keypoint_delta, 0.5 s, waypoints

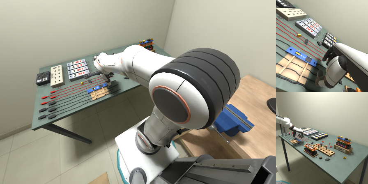R -237 536 502, 1 100 3, -44 -2 90, 26, tips 23 34 155, 23 99 157, 9 62 105, -14 57 94, -30 55 85. Base. Camera 589, 0 80 60, 100 0 0

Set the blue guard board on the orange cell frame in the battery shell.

R420531465500501499495499506t500500501i500500500m500500500r500500500l501500500
